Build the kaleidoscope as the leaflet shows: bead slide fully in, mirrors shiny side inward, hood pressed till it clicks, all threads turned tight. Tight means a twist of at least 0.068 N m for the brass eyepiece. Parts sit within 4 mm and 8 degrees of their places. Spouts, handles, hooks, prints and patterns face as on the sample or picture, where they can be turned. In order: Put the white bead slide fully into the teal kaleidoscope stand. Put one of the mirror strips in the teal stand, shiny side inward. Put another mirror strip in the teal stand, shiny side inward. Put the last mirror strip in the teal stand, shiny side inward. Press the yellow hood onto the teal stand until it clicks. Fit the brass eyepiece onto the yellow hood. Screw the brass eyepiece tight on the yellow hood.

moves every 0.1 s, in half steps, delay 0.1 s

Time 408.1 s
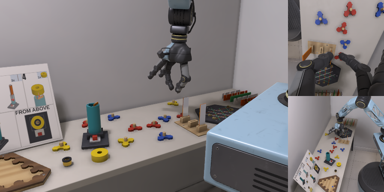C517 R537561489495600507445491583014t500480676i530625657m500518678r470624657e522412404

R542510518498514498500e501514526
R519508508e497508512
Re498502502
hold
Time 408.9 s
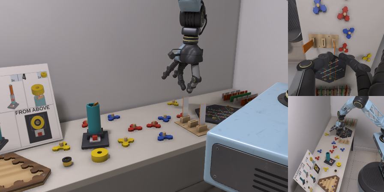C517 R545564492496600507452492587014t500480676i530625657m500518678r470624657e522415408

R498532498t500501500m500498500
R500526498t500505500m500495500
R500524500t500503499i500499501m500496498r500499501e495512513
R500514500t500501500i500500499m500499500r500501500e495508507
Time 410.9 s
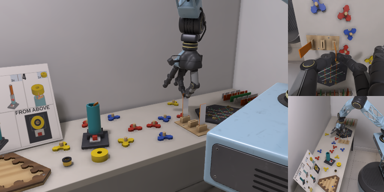C517 R545567492496600507452492588000t500488675i530609670m500509677r470609669e522415409

R500474500r500492505
R500488500500500500500
R500496500
Re494502499
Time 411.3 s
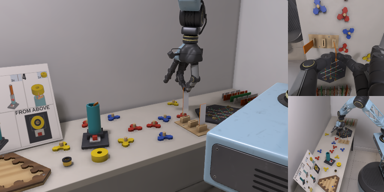C517 R545562492496600507452492588000t500488675i530606672m500509677r470601674e522414407

hold
hold
R477492492500504502500
R450484481499508506500
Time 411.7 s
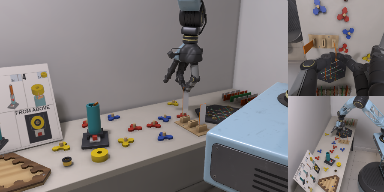C517 R544562492496600507452492588000t500488675i530606672m500509677r470600674e522414407

R423472470499510508500
R410466467499510510500e488478445
R404462464499510510500e488478441
R402460464497510510500e490478443
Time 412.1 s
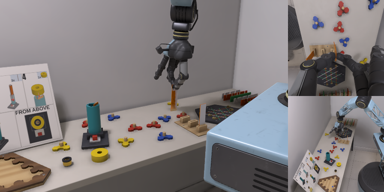C517 R527556486490599507460490591000t500488675i530606672m500509677r470600674e519409395

R404458464497510510500e494480444
R404458464497510510500e497482446
R404458464497510510500e497484448
R402460466497508510500e497484450
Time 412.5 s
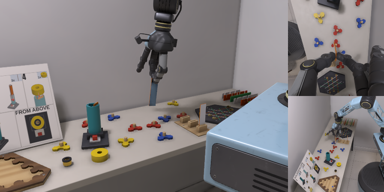C517 R509549479485599506467489594000t500488675i530606672m500509677r470600674e518406385

R402462464497508508500e495488452
R402464462497508508500e493490454
R402466464497508508500
R402470464497508510500
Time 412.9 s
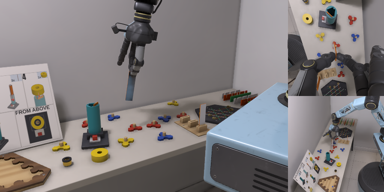C517 R488540471479598506474489596000t500488675i530606672m500509677r470600674e517404375

R402478464497510510500
R406484463497510510500e485504471
R427496471497508510500
R452504483497508508500
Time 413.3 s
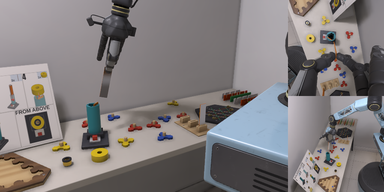C517 R465535462472596505482489598000t500488675i530606672m500509677r470600674e513404367

R479504494499506506500
hold
hold
hold
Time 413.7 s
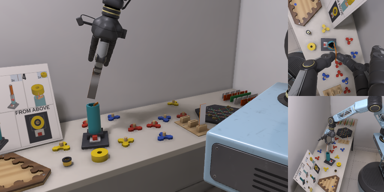C517 R461536461469595506486490598000t500488675i530606672m500509677r470600674e513404367

R500508502
R500514504498498500500
R500516504
R502514502
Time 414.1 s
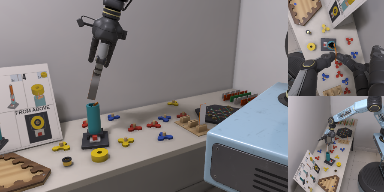C517 R461538461469595505485490598000t500488675i530606672m500509677r470600674e512405369

R502510500
R500508502
R501506506
R501502506
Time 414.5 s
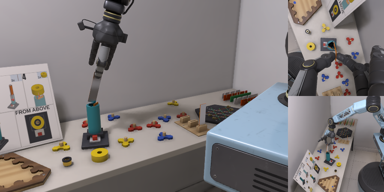C517 R461540462469595504485490598000t500488675i530606672m500509677r470600674e511406370

R503498506
R504498504502500498500
R496500500503500490500
R483502496502500482500
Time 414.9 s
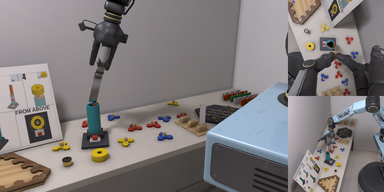C517 R461540463471595505485490598000t500488675i530606672m500509677r470600674e510407369

R475504494504500478500
R475506494506500477500
R475512494504500478500e440546464
R473516495504500478500e440550468
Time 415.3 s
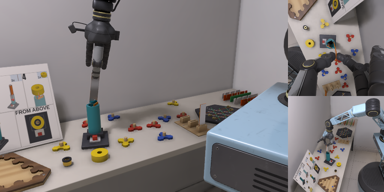C517 R458540462483598507483490598000t500488675i530606672m500509677r470600674e503411364

R479522496504500481500
R487526495503500488500
R496526496
R498512500500500498500
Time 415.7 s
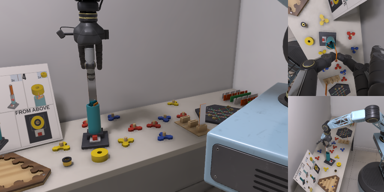C517 R454542461496599510482489598000t500488675i530606672m500509677r470600674e493419359

hold
hold
R494502499502500496500
R487500495505502489500
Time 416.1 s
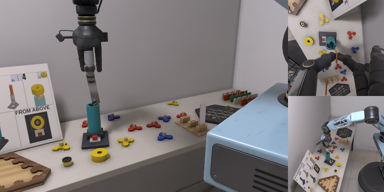C517 R453543461497599510482490598000t500488675i530606672m500509677r470600674e492420358

R479502494505500487500
R478502496503500488500
R482502500501500490500
R484504500501500494500
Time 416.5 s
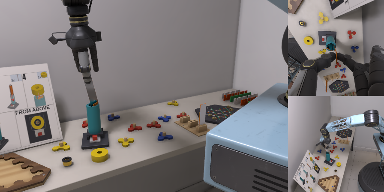C517 R450544460504599512482489598000t500488675i530606672m500509677r470600674e488425355

R488502497
R496500500500500502500
R504500502499500508500
R512502503497500514500
